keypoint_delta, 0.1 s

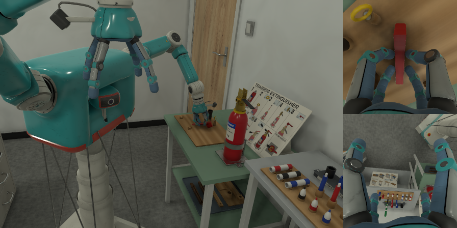R -92 145 454, 0 100 0, 39 0 92, 126, tips 0 -73 123, 72 0 123, 0 72 123, -72 0 123. L 203 650 1303, 24 97 -3, 46 -14 -88, 30, tips 0 22 123, 21 0 123, 0 -21 123, -22 0 123. Base. Camera 683, 2 42 91, 100 -4 0

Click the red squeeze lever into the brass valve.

R500500500m500500500r500500500 L500499500491504517508498483t500496501i494500500m500506500r505500500 B500500500
